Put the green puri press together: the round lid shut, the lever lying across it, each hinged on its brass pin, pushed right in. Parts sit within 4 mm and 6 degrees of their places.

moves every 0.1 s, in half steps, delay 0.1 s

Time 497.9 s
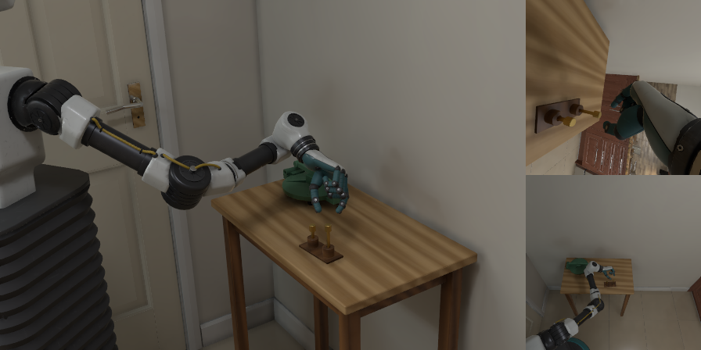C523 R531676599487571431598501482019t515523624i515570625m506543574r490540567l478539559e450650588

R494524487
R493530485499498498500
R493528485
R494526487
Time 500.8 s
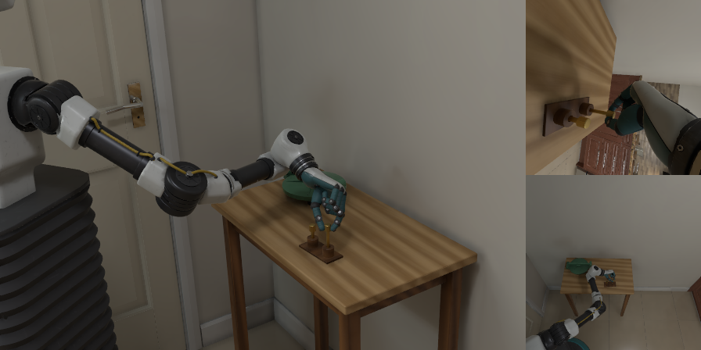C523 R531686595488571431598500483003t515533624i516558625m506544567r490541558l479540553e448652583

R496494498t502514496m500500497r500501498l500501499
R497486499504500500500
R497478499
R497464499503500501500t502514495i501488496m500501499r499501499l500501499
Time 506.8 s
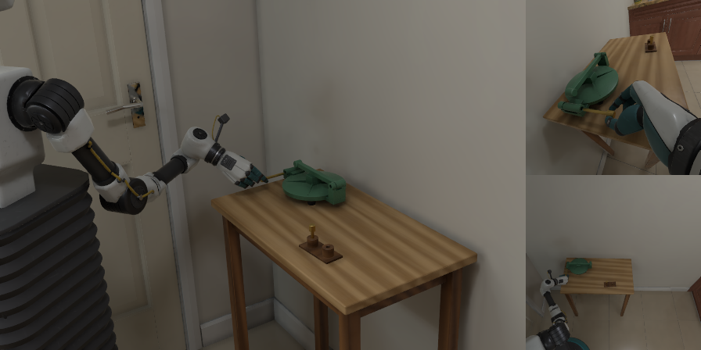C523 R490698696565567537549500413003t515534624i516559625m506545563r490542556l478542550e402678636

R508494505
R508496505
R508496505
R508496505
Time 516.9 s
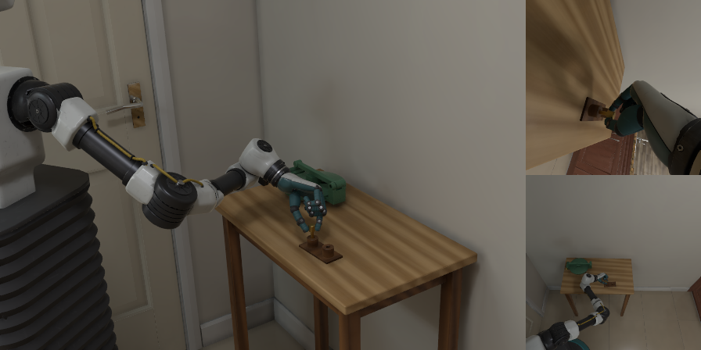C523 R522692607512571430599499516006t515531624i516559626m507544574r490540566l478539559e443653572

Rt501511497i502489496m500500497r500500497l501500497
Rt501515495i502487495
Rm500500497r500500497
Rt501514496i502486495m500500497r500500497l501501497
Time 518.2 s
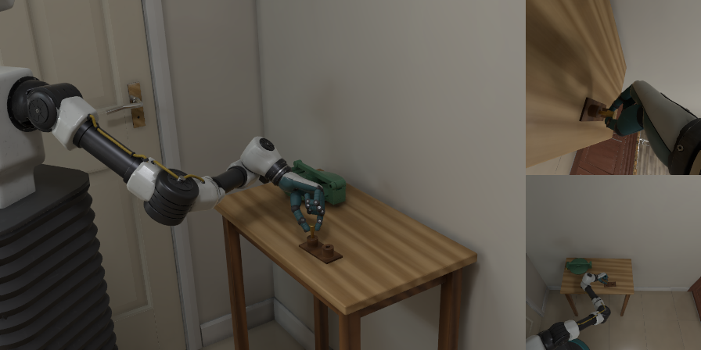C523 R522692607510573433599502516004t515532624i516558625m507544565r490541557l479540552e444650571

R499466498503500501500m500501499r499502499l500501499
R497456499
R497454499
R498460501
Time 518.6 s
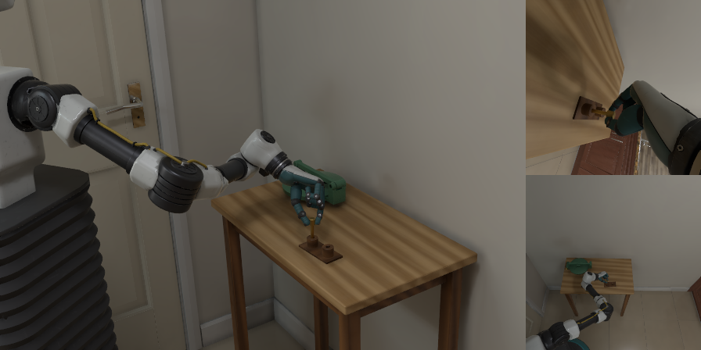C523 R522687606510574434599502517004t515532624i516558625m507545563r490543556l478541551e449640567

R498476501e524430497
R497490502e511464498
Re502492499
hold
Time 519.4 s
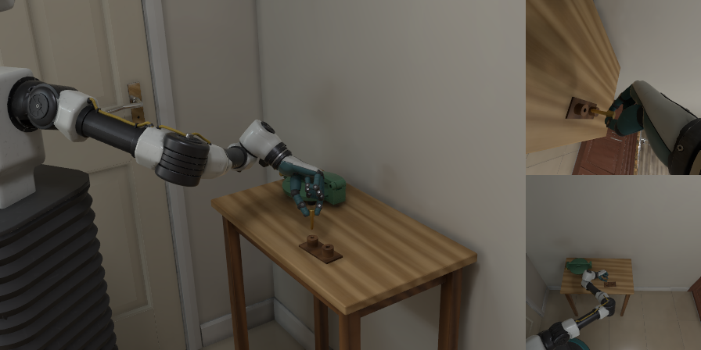C523 R522682608509576436599500515004t515532624i516558625m507545563r490543556l478542551e453627566

R497496521525516487500e490534504
R496498524528518488500e493538507
R497500525529520486500e493532507
R498498527530520484500
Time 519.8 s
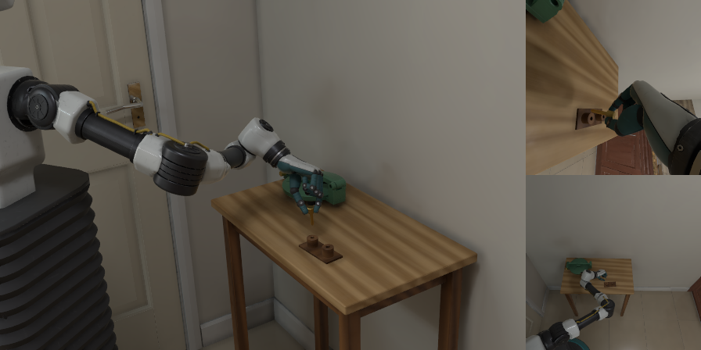C523 R522683613509586450600490502004t515532624i516558625m507545563r490543556l478542551e452632566

R495498526528520485500
R495498526528520485500
R495500526531518485500
R495502526531518485500
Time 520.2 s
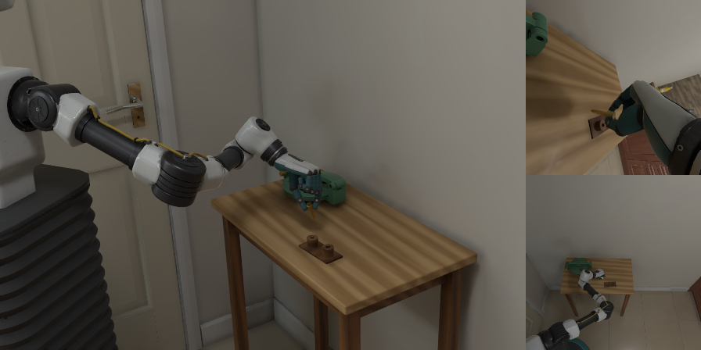C523 R521684619513594468597481484004t515532624i516557625m507545563r490543556l478542551e450639568

R495500526528520485500
R496502528528520485500
R496500528530520484500
R495500526531520485500
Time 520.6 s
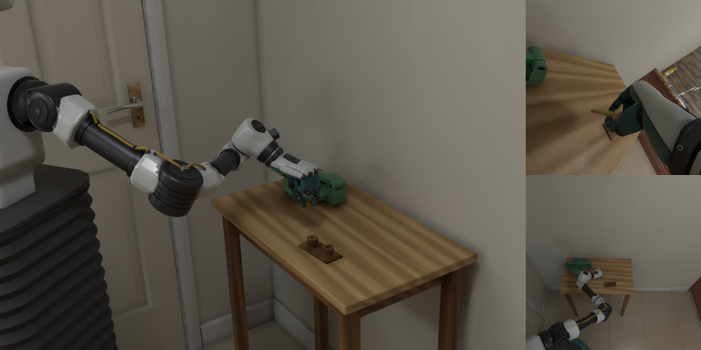C523 R521685626520597487591476466004t515532624i516557625m507545563r490543556l478542551e447645570

R494502528529520486500
R495502526528518485500
R495502526530518484500
R495502526530520484500
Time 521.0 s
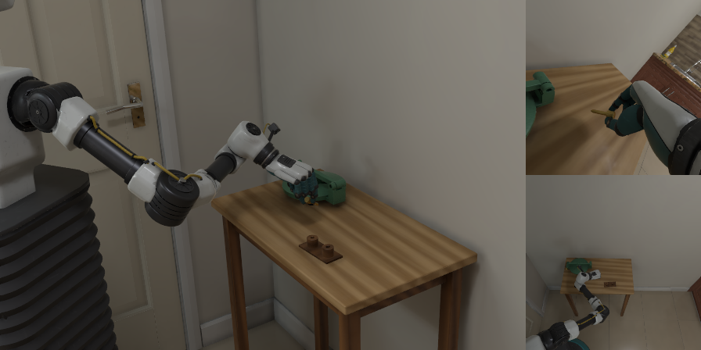C523 R521686632530595504582477448004t515532624i516557625m507545563r490543556l478542551e444653573

R494504528529520486500
R495502529529520486500
R494502528530520484500
R494504528530520484500
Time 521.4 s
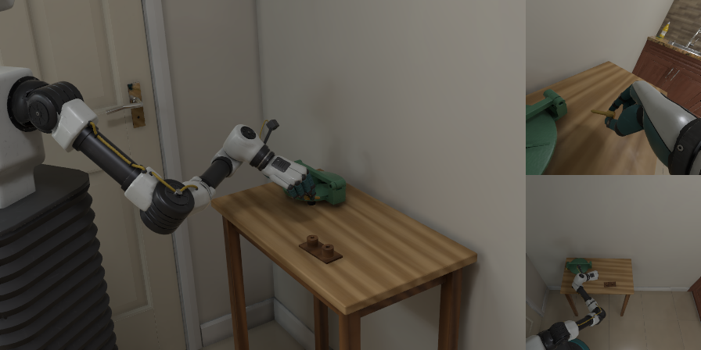C523 R521686639541589520571482432004t515532624i516557625m507545563r490543556l478542551e440660579

R495504529531518485500
R495502529531518485500
R494504528528520485500t502514495i502487495
R496506528527518486500
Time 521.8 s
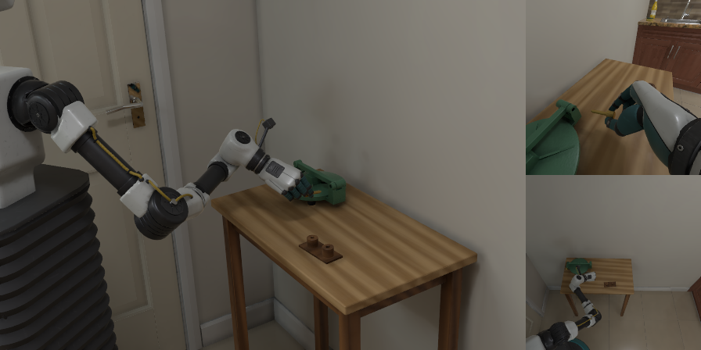C523 R520688645554578532559492420004t515532624i516558625m507545563r490543556l478542551e435667585

R503506527521514489500
R512508523515510493500
R519510519507504496500
R514506510
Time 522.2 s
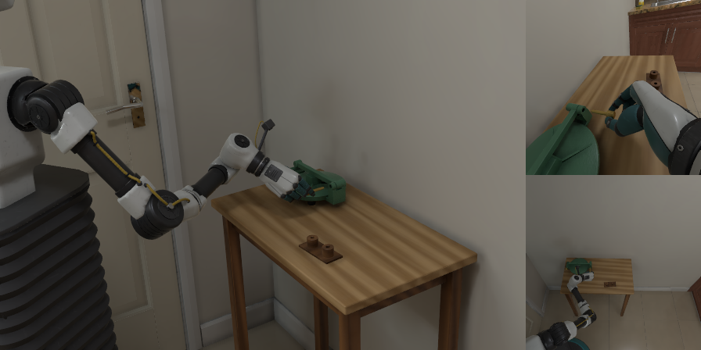C523 R523690651562569536550500414004t515532624i516558625m507545563r490543556l478542551e431672593

R504498502502500499500
R497496499
hold
hold
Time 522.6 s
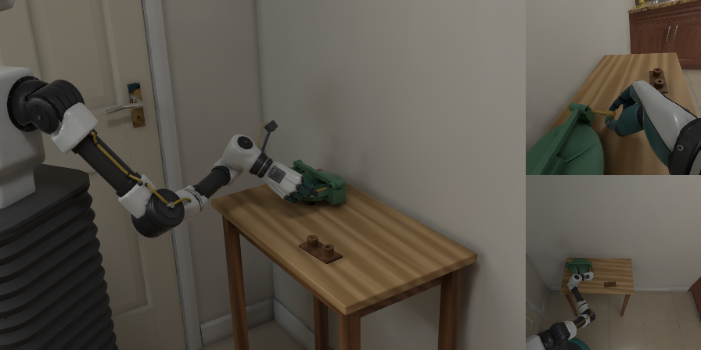C523 R524690652563569537550500414004t515532624i516558625m507545563r490543556l478542551e431672595

R500496500499502498500
R502496503501504497500
R506496506
R506494506502502499500
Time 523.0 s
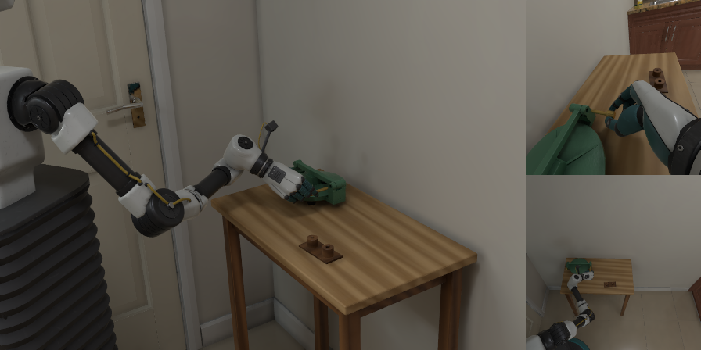C523 R525691652564568536549500413004t515532624i516558625m507545563r490543556l478542551e430672597

R505496504
R506496506
R508494505
R508494505
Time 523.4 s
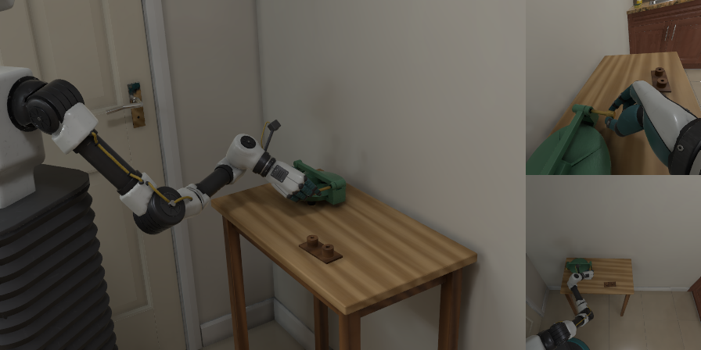C523 R527690653564568536549500413004t515532624i516558625m507545563r490543556l478542551e431672599

R508496505
R506496506
R507496503
R507496503
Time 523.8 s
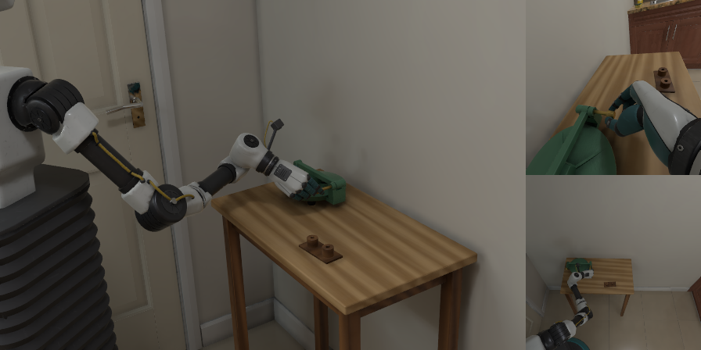C523 R529690655564568536548500413004t515532624i516558625m507545563r490543556l478542551e431672601

R508496505
R506496506t503514496
R506494506
R507496503
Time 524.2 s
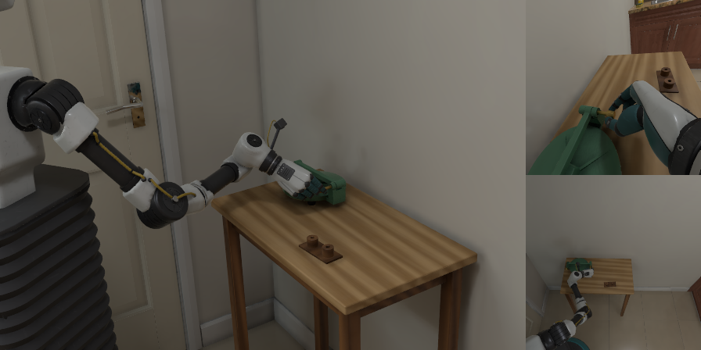C523 R531690656564568536549500413004t515532624i516558625m507545563r490543556l478542551e432671604

R507496503
R508494505
R508494505
R506496506
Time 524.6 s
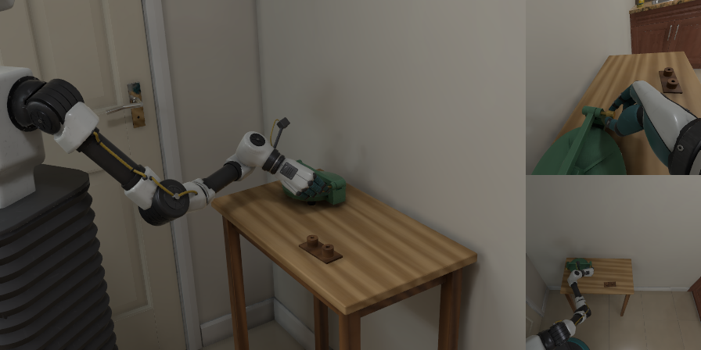C523 R533690657564568536549500413004t515532624i516557625m507545563r490543556l478542551e433670606

R505496504
R507496503
R508496505
R505496504
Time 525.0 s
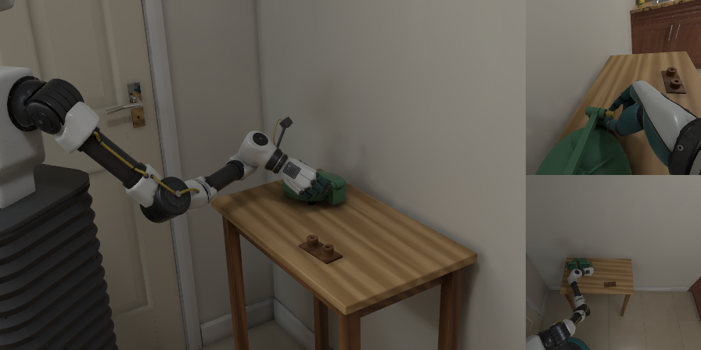C523 R535690658564568536549500413004t515532624i516557625m507545563r490543556l478542551e433670608

R503494501
R500494500
hold
hold
Rt501507498i501493498
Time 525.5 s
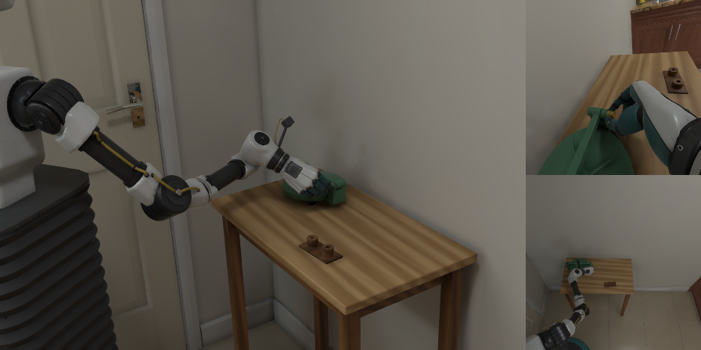C523 R535690658564568536549500413005t515532624i516558625m507545563r490543556l478542551e434669610

Rt501500500i500499500
Rt500498500i500502500
Rt500496500i499504500
Rt500494500i499508499m500500502r500499502l500499501
Rt501494500i500508500m500500504r501497503l501498505
Rt501498500i500505500m500500505r500498506l500499504
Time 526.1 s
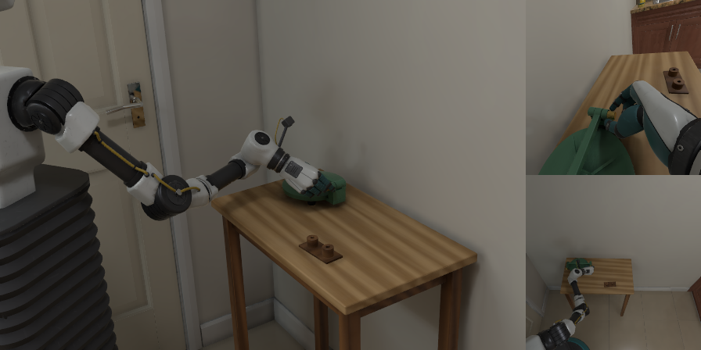C523 R536690659564568536549500413013t514527624i515564625m507545564r490542557l478541551e434669610

Rt500501500m499499508r500499504l501498504
Rl500499504
Rm500499504r500500502l501499504
Rm500500502r500500502l500501503
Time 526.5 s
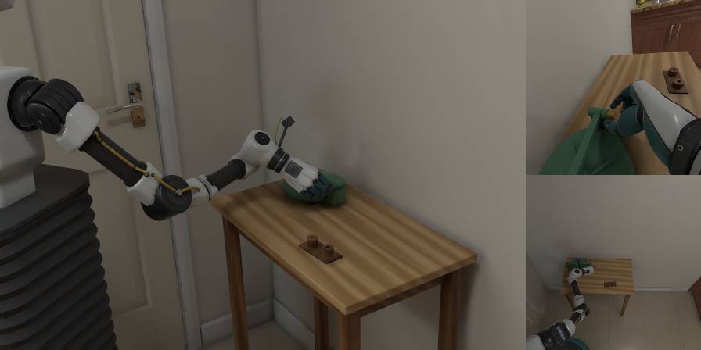C523 R536690659564568536549500413014t515526624i515567625m506544572r490541561l478539557e434669610

Rm500500502r500500502l501500502
Rr500500502
R492490495r500500502
R483478492r500500502
R473462486t500488500i499512500
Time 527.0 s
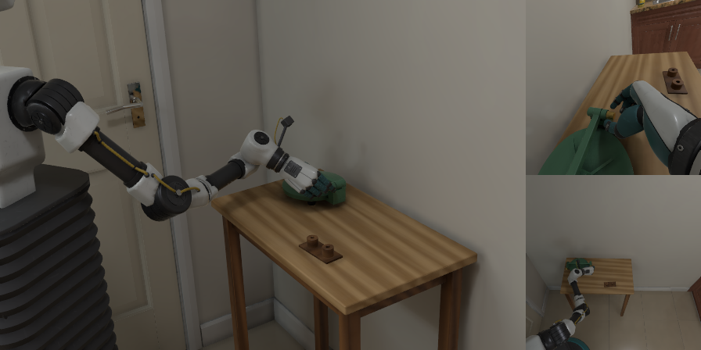C523 R535689658564568536548500413014t515526624i515567625m506544574r490540565l479539560e434669609

R466446483
R467432481i500510500
R471420483
R475420487
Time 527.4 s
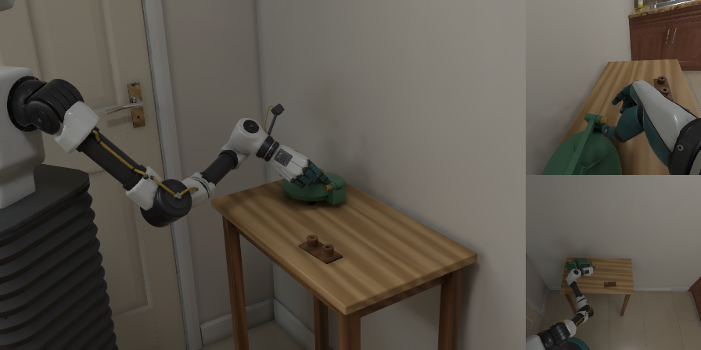C523 R529678655565567536549500413031t515515624i515579625m506544574r490540566l479539560e435669602

R478428490
R480442491
R486456492
R491474496
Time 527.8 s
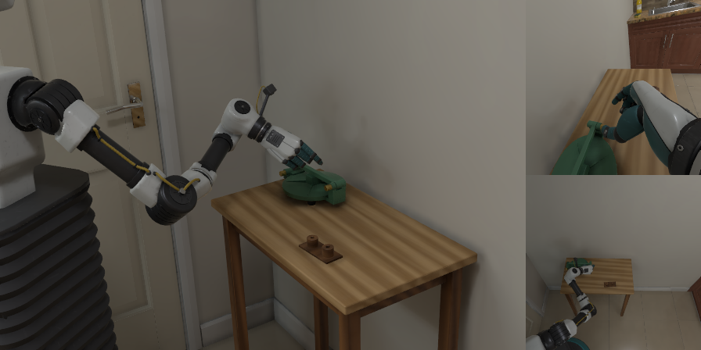C523 R524665652564568536549500413032t515515624i515579625m506544574r490540566l479539560e439665598

R494486499
hold
hold
hold
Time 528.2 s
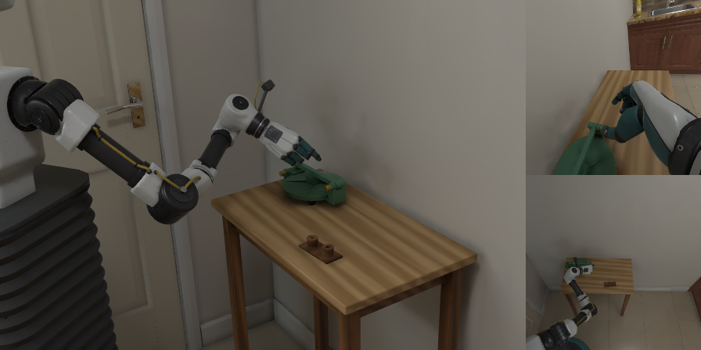C523 R524663652564568536549500413032t515515624i515579625m506544574r490540566l479539560e440664597

hold
hold
hold
hold
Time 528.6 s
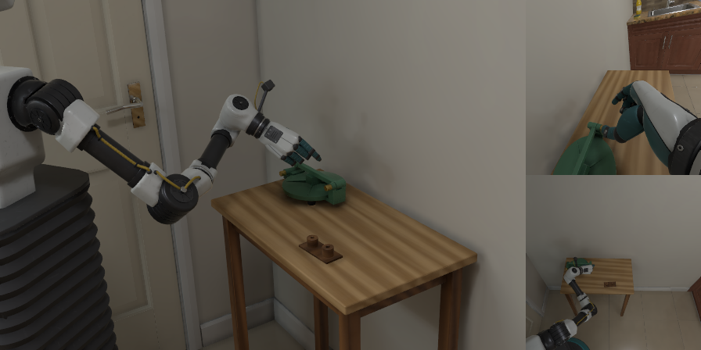C523 R524663652564568536549500413032t515515624i515579625m506544574r490540566l479539560e440664597

hold
hold
hold
hold
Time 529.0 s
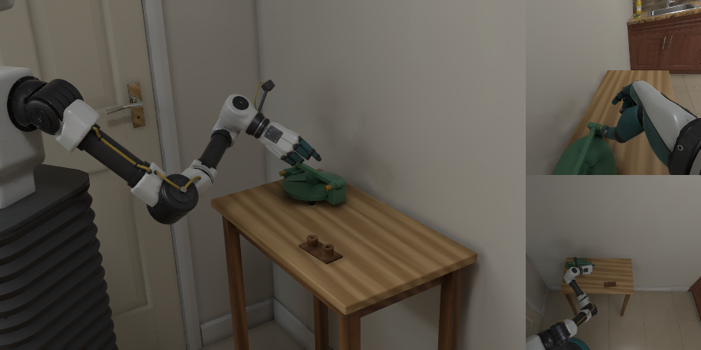C523 R524663652564568536549500413032t515515624i515579625m506544574r490540566l479539560e440664597

done
